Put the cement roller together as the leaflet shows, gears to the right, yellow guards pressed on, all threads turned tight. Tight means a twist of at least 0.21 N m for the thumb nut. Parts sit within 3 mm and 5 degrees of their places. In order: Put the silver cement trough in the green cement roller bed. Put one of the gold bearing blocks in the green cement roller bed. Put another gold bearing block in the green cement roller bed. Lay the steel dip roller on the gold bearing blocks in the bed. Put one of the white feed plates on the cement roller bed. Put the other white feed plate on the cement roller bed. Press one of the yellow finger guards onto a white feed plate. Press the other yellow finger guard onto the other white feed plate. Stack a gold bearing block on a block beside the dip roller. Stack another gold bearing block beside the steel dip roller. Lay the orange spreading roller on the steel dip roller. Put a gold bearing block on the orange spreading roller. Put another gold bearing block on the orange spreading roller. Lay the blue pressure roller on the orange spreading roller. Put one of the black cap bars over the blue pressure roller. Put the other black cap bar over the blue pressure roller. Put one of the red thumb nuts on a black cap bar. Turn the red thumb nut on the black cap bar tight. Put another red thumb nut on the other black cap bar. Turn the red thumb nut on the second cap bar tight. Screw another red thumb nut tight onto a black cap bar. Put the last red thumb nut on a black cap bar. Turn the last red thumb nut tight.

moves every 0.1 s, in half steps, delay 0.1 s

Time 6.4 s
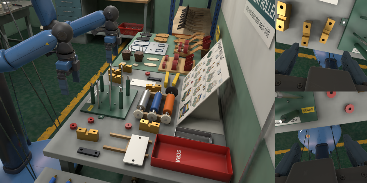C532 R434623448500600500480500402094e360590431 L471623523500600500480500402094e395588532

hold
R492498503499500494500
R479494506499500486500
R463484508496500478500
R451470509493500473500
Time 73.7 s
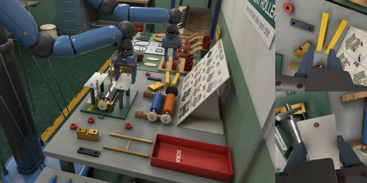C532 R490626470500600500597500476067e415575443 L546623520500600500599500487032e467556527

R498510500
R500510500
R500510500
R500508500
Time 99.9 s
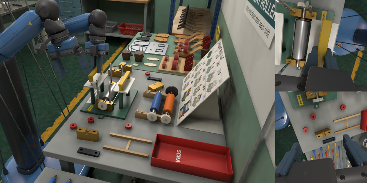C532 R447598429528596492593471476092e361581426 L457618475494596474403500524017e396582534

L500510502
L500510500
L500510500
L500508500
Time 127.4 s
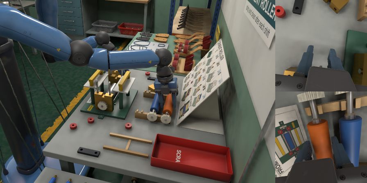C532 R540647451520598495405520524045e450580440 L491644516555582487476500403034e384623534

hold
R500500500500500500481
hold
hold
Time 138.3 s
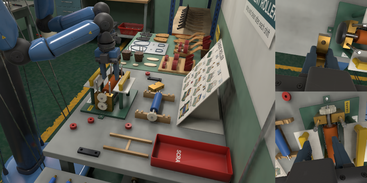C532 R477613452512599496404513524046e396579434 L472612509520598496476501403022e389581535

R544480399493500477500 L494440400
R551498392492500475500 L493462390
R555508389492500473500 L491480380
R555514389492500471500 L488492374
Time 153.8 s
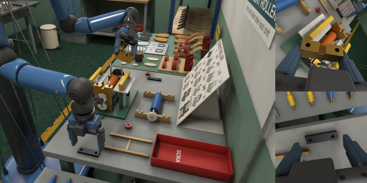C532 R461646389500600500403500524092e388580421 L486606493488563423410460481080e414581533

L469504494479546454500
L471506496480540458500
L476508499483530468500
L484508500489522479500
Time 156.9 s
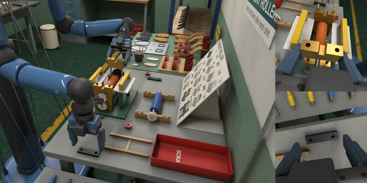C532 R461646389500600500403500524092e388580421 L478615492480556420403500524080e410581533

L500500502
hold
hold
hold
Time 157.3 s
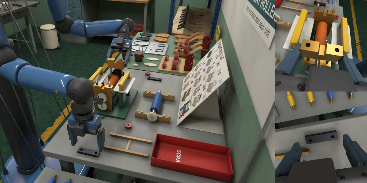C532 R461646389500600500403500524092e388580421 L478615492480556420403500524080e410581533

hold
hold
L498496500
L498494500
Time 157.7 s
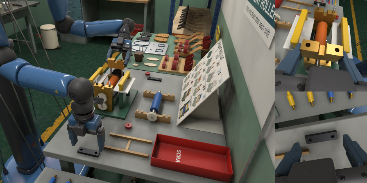C532 R461646389500600500403500524092e388580421 L478615492480556419403500524080e410581533

hold
hold
hold
L498514500
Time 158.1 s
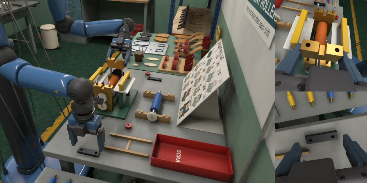C532 R461646389500600500403500524092e388580421 L478615492480556419403500524080e410581533

L498530500
L500538500
L500538502
L500532502
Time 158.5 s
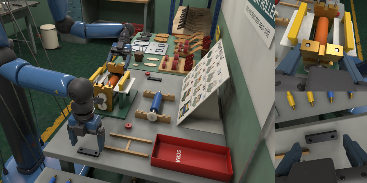C532 R461646389500600500403500524092e388580421 L478623492480556419403500524080e411581533

L498524500
L498510500
L498500500
hold
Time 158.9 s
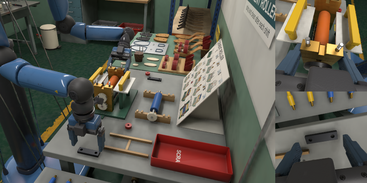C532 R461646389500600500403500524092e388580421 L478627492480556420403500524080e411581533

hold
L498500500500500500510
L498500500500500500507
hold
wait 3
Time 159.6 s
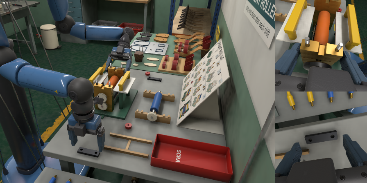C532 R461646389500600500403500524092e388580421 L478627492480556419403500524087e411581533

L503492510
L508478527
L510470531
L507468521
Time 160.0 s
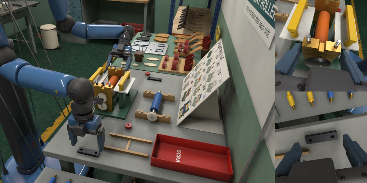C532 R461646389500600500403500524092e388580421 L479623496480556419403500524087e412581534

L507466507504500497460
L514464496507498495460
L526462480513498492460
L544456466522496487500
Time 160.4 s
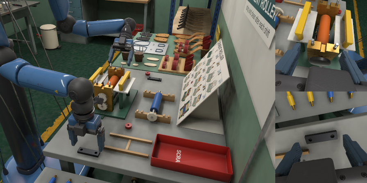C532 R461646389500600500403500524092e388580421 L481616497482560422403501523087e412581534

L556458450530494482464
L562470435533492477500
L567486428535490475500
L571502429535492473500
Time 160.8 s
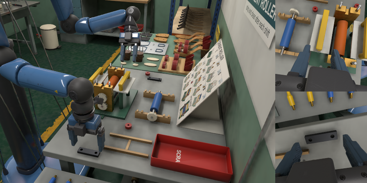C532 R461646389500600500403500524092e388580421 L496609482498580441403512519046e420579529

L571518431535492473500
L568532436533492473500
L564546439533492473500
L564560439534492471500
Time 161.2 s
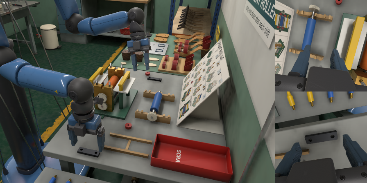C532 R461646389500600500403500524092e388580421 L510614470516591461405525519046e427577522

L560566441533492473500
L553566448529492476500
L541556460524494481500
L527538474516496486500
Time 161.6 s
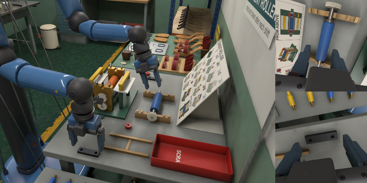C532 R461646389500600500403500524092e388580421 L524628456536592486410538521046e436570508

L514522488509498491500
L506510497
L500502502
hold
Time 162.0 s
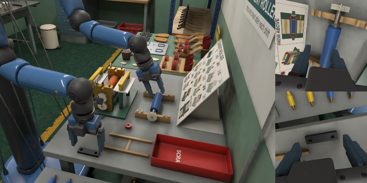C532 R461646389500600500403500524092e388580421 L526631454540591490412541522046e437569505

hold
hold
hold
L500502500
hold
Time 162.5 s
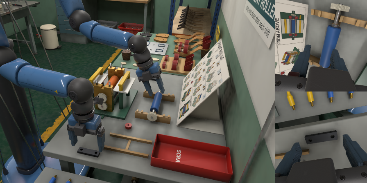C532 R461646389500600500403500524092e388580421 L526631454540591490411541522046e437569506

hold
hold
L502522500
L502546500498500502500
L500556500
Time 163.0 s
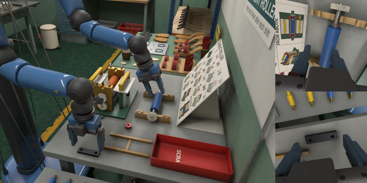C532 R461646389500600500403500524092e388580421 L526634454540591490411541522046e438568505

L500556500
L500546500
L500534500
L500516500
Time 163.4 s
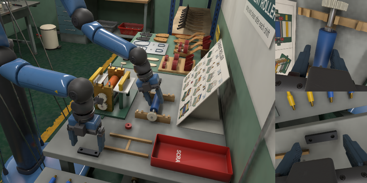C532 R461646389500600500403500524092e388580421 L526646454539592489411540522046e442565503

hold
hold
L498500500500502500477
hold
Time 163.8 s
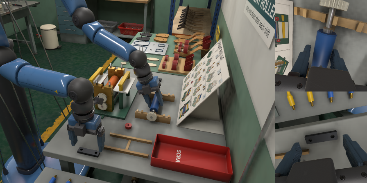C532 R461646389500600500403500524092e388580421 L526648454539591489411540522046e442566503

hold
hold
hold
hold
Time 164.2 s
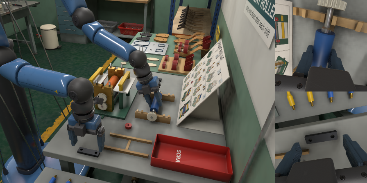C532 R461646389500600500403500524092e388580421 L526648454539591489411540522035e442566503

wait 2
L500486500
L500472500
L498468500
L490470503
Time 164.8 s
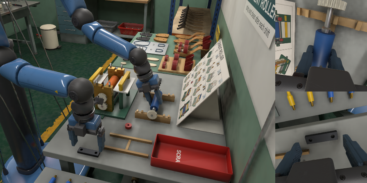C532 R461647389500600500403500524092e388580421 L526644454538592489411540522035e440567504

L482464504500500502500
L473456506503500504500
L455440510503500506500
L440426517503500508500
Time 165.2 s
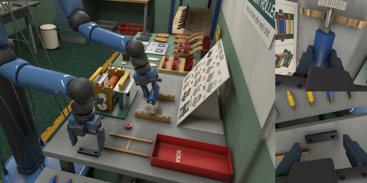C532 R461647389500600500403500524092e388580421 L519634456536593490410537523035e433571508

L426416518503500510500
L414416520503500510500
L410428523504500512500
L408442523504500512500
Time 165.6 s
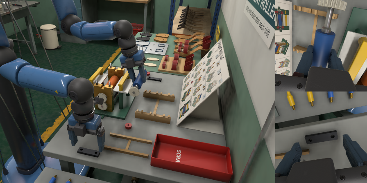C532 R461646389500600500403500524092e388580421 L501617460529595492408530523035e423577513

L403464526504500512500
L397484527502500512500
L411504525502500512500
L430518520503500510500
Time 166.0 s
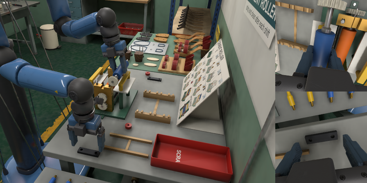C532 R461646389500600500403500524092e388580421 L480612466521598493405522524035e412580520

L449528513503500508500
L465530509501500506500
L482518504
hold
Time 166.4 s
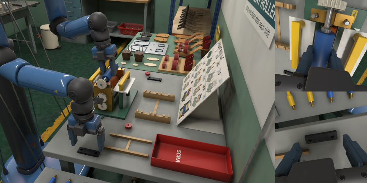C532 R461646389500600500403500524092e388580421 L472618468517598494404517524035e407581524

L500498500
hold
hold
L500502500
L500506500
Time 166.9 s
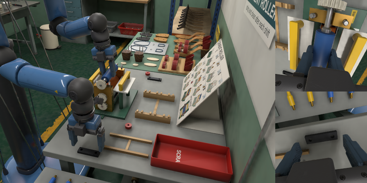C532 R461646389500600500403500524092e388580421 L472619468517598494404518524035e407581524

L498508502
L498508502
L500508500
L500508500
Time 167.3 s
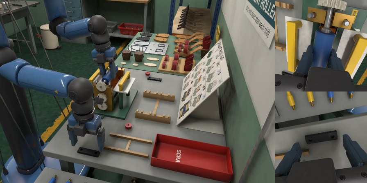C532 R461646389500600500403500524092e388580421 L472621468517598494404518524035e406581525

L498508500
L498508500
L500508500
L500506500
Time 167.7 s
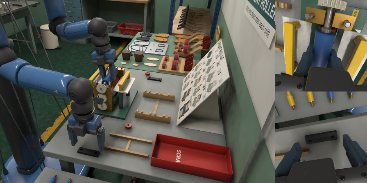C532 R461646389500600500403500524092e388580421 L472624468517598494404517524035e406581525

L500502500
hold
hold
R500518500 L500500500500500500510
R500536498 L500500500500500500506
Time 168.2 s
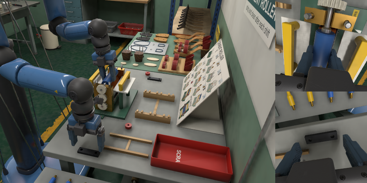C532 R461646389500600500403500524092e388580421 L472624468517598494405518524035e406581525

R500536498
R500528500500500500474
R500516500
hold
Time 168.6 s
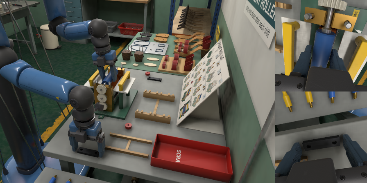C532 R461654389500600500403500524092e389580420 L472624468517598494405518524041e406581525

hold
hold
hold
L498496500
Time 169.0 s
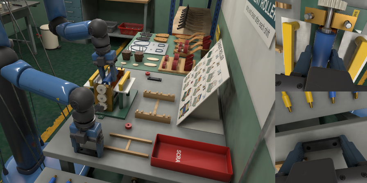C532 R461654388500600500403500524079e389580420 L472624468517598494405518524041e406581525

L494474503
L492454503
L494452503
L498460502500498500540
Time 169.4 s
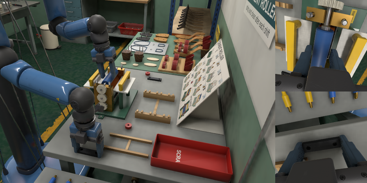C532 R461654388500600500403500524079e389580420 L471619468517598494405518524041e406581525

L505470509500490500540
L511476519496478501540
L518480530492464501540
L526484541492450501540
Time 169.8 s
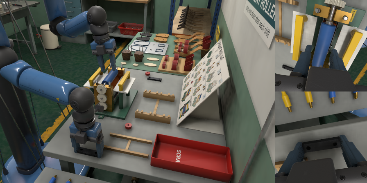C532 R461655388500600500403500524079e389580420 L472612470517598494403518515042e407581525

L531490548490440501535
R500494502 L534494554488434502500
R501472506 L536496556486430502500
R502448516 L536498556486430502500
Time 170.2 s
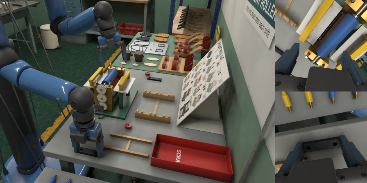C532 R461653389500600500403500524079e388580421 L480609482519598494408515464092e407581527

R507430537 L534502558486430502500
R513420561502500500500 L534502558486430502500
R517418580 L534502558486430502500
R519418592502500500500 L536504558486430500500
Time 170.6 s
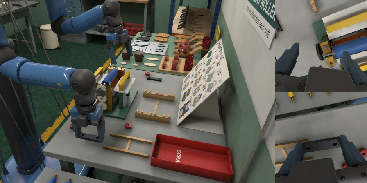C532 R463637399501600500403501524079e386581424 L488609495521598493440507420092e408581528

R522422600504500497500 L536506556486432500500
R525428604 L534508556484432502500
R527434607504498497500 L534510556484430502500
R528442611503498495500 L536512556484430502500
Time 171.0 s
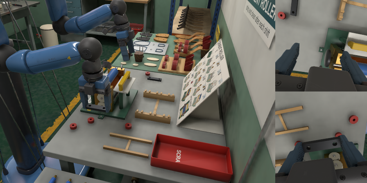C532 R467621421502600501403502524079e389580427 L495611508523597493490496401092e409581530

R529452617501500494500 L536516556482432501500
R527462621501500496500 L534522558482432501500
R523476624 L534526558482432502500
R520490626500500502500 L536530556482432502500
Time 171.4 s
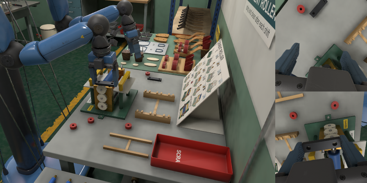C532 R473611447506600502403505524079e396579433 L503615521525597493542482411092e412581531

R518496629499500504500 L536534556482432502500
R518500627499500504500 L536538556482432502500
R515502621501502504500 L534540554482436501500
R514504611501502504500 L529538548484442500500
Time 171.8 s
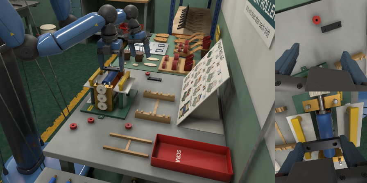C532 R476611471503600501403503524079e404575441 L510622532526596493577474442092e416580533

R510504587499500504500 L521530535488454502500
R506504560 L515520524492470501500
R504504528 L506508511496486501500
R499500506 L500500502
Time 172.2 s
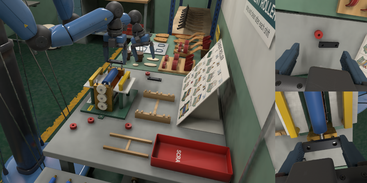C532 R478612492500600499403500524079e411570451 L516630541528596492593471477092e420579535

hold
hold
R500500500
hold
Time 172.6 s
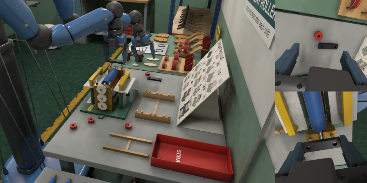C532 R478612492500600500403500524079e411570451 L516630540528596493593471477092e420579535

R500504502
R500510500
R500516498
R500518498
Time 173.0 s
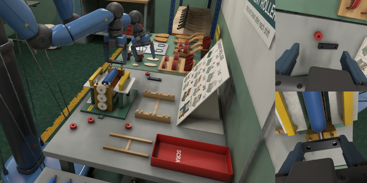C532 R478614492500600500403500524079e411570451 L516630541528596493593471477092e420579535

R500514500
R500506500
hold
hold
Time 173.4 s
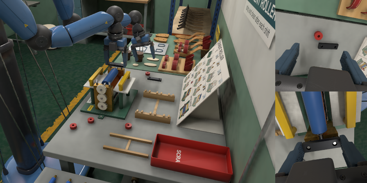C532 R478616492500600500403500524079e411570451 L516630541528596493593471477092e420579535

R498500500
R498504500
R497506496
R499504494
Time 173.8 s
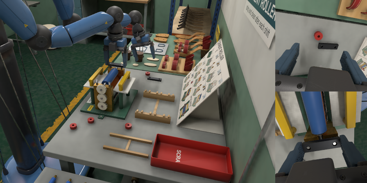C532 R478617492500600500403500524079e410571450 L516630541528596493593471477092e420579535

R504502499
R506502503
R501502506 L500500500500498500500
R493500505
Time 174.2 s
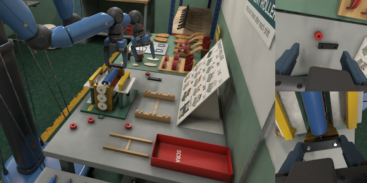C532 R478618492500600500403500524079e411570451 L516630541528596493593471477092e420579535

R494500499502500500500
R497500494
R500502498
R500504502
